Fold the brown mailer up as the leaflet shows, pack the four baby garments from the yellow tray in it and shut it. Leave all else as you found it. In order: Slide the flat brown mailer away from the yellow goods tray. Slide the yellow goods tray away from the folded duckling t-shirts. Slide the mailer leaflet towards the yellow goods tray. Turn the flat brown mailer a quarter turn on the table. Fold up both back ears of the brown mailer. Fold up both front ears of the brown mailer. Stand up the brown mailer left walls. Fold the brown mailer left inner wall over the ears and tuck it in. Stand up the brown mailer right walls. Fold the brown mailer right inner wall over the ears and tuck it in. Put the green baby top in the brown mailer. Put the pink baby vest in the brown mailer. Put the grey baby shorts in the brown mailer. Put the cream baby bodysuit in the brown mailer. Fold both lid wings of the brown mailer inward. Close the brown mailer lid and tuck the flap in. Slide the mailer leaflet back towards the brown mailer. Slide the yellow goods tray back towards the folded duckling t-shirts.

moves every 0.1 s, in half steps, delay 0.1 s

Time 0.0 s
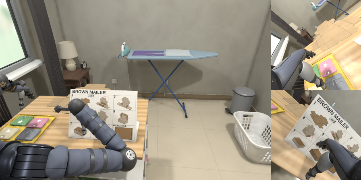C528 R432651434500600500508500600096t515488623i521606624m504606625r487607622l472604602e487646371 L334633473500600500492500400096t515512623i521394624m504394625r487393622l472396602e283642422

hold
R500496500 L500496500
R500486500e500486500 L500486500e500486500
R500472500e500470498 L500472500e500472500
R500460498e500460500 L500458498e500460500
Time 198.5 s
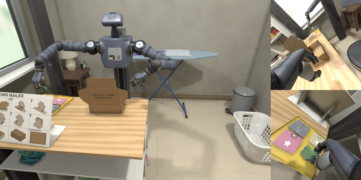C528 R309651567505598521477521405010t516536622i522560624m506560624r489543556l478542551e321591659 L504642532483598501598517492026t515474624i523433625m506433625r490460566l479461560e579623587

R550448485496474499500
R563472480497468496500t499522491m500487493
R567488478497466496500
R565496478497464496500
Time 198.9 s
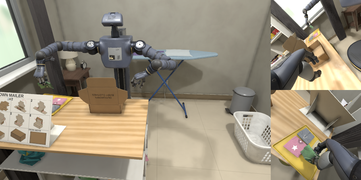C528 R322644563502598519498519402010t515535623i522560624m507560623r489543556l478542551e321592657 L505642532483598501598517492026t515474624i523433625m506433625r490460566l479461560e579623587

R567498478495464497500
R567500478495464497500t500524490i499491497m498488494
R567500480495464495500
R565500480495466495500
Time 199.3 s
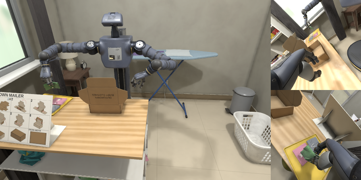C528 R336643558500599516526515405010t515535623i522559624m506560623r489543556l478542551e320596652 L505642532483598501598517492026t515474624i523433625m506433625r490460566l479461560e579623587

R565500478497466496500
R565500478497464496500e499518460
R567500478495464497500e499510462
R565498480495466497500e503516459
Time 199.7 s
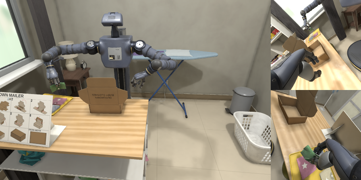C528 R350644553498599513551512415010t515535623i522560624m505560623r489543556l478542551e320600644 L504642532483598501598517492026t515474624i523433625m506433625r490460566l479461560e579623587

R565498480495466497500
R565500480497466496500
R567500478497464496500
R567500478495464497500
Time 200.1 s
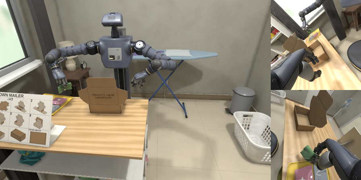C528 R365643549497599510572509431010t515535623i522560624m505560623r489543556l478542551e322605633 L505642532483598501598517492026t515474624i523433625m506433625r490460566l479461560e579623587

R565500480495466497500
R563500480495466497500
R565500480495466497500
R567500480495464497500
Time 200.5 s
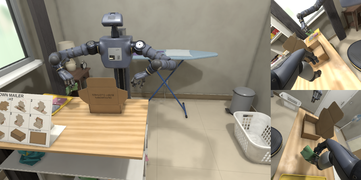C528 R378643545497600506586505449010t515535623i522560624m505560623r489543556l478542551e324608624 L505642532483598501598517492026t515474624i523433625m506433625r490460566l479461560e579623587

R569500477497464496500
R575500476497466496500e534514433
R582500473495466497500e540510430
R590502471495470497500e546512429
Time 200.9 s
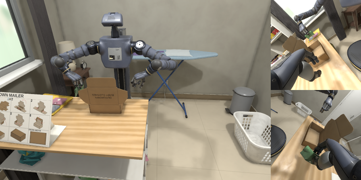C528 R394643539499600503597502474010t515535623i522560624m505560623r489543556l478542551e331612609 L504642532483598501598517492026t515474624i523433625m506433625r490460566l479461560e579623587

R595502473497476496500e552514429
R597504472498484498500e555508433
R598506470498490498500
R595518473t501524490i499490496m500487493
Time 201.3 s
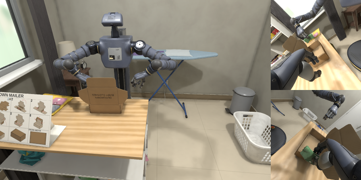C528 R418644532500600501600500491010t515535623i522560624m505560623r489543556l478542551e345615590 L505642532483598501598517492026t515474624i523433625m506433625r490460566l479461560e579623587

R589532476
R566556482
R531582490
R504590499
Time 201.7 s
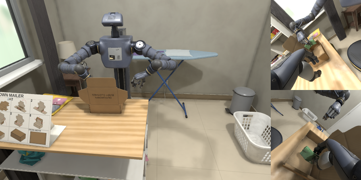C528 R432657528500600501600500492010t515534623i522559624m506559623r489543556l478542551e355621584 L505643532483598501598517492026t515474624i523433625m506433625r490460566l479461560e579623587

R496580503
R502560502e503522508
R514540499500500498500
R520524498499500494500
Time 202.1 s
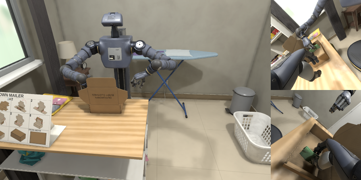C528 R433670528501600501600499491010t515534623i522559624m506559623r489543556l478542551e356627586 L505643532483598501598517492026t515474624i523433625m506433625r490460566l479461560e579623587

R520516498498500490500
R518514499497500484500
R518522499498500480500
R514526497498500478500
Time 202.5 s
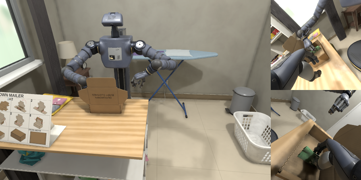C528 R438673528512599499599488492009t515535623i522559624m506559622r489543556l478542551e358632587 L505642532483598501598517492026t515474624i523433625m506433625r490460566l479461560e579623587

R512524498497500474500
R508514501497500474500
R504510501498500476500
R502508502499500482500t502523491i499491497
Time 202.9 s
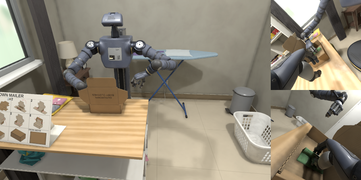C528 R440676527530595497595470492010t515535623i523559624m506560623r489543556l478542551e358639592 L504642532483598501598517492026t515474624i523433625m506433625r490460566l479461560e579623587

hold
hold
hold
hold
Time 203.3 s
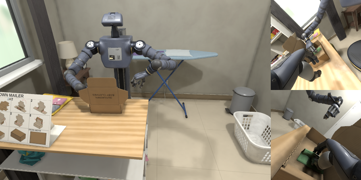C528 R440676527533594497594466492010t515535623i523560624m506560623r489543556l478542551e358640593 L504642532483598501598517492026t515474624i523433625m506433625r490460566l479461560e579623587

Rt501512496i499495498m500493496
R504508501t501500500i500499500m500499500
R506508501t500498500i500501500m500501500
Rt500497500i500502500m500501500
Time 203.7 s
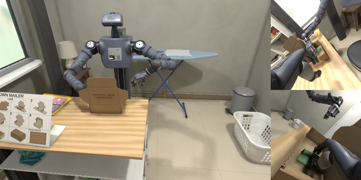C528 R441677527534594497594466492014t515534623i523562625m506563624r489543556l478542551e359640593 L505642532483598501598517492026t515474624i523433625m506433625r490460566l479461560e579623587

R504504501t500496500i500503499m500502499
Rt500490501i500508500m500508500r500499502l500499501
R502500502t500478501i500517500m500518500r501497503l501497503
R502500500t500467501i501522501m500523501r500499505l500499504
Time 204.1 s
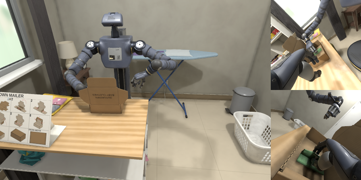C528 R442677527534594497594466492023t515530623i523568625m506569624r490542557l478541551e359641593 L505642532483598501598517492026t515474624i523433625m506433625r490460566l479461560e579623587

R500500500t501465500r500499504l501499503
Rt500467498m500507500l500501504
R494510501t500472497i500502500m500501500r500500502l501499504
R496512501502500500500t500483497r500500502l501499504
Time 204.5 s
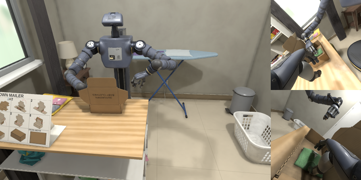C528 R442677527533594497594467492080t516493622i524588626m506588625r490541562l478540557e359640593 L505642532483598501598517492026t515474624i523433625m506433625r490460566l479461560e579623587

R502496498500500500500t500508502r500500502
R504492501501500504500t499514503r500500502
R506486501500500510500t499514502r500500502
R506482499501500516500t500508501r500500502
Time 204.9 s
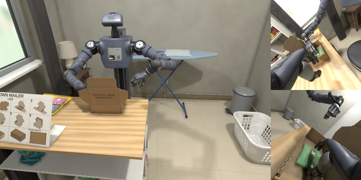C528 R442675527530595498595470492071t515502624i524588626m506588625r490541565l479539559e359639591 L505642532483598501598517492026t515474624i523433625m506433625r490460566l479461560e579623587

R506476499502500522500t500504500
R508468499502500524500e504454467
R508452499502500522500
R508438499501500518500
